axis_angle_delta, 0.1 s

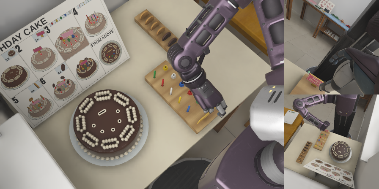R 232 -166 149, -12 -15 -98, -99 10 11, 60, tips 13 3 105, 20 73 105, 5 77 105, -8 34 55, -18 32 50. Base. Camera 140 213 991, 28 -28 -92, -72 -70 -1

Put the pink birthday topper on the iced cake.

position: -0.2 0.2 -3.0; rotation: 0.26 0.03 -0.97 0.3; gripper: 3.8; thumb: 0.0 1.2 0.0; index: 0.0 -1.2 0.0; middle: 0.0 -1.2 0.0; ring: 0.0 0.0 0.0; little: 0.0 0.0 0.0
base: 0.0 0.0 0.0
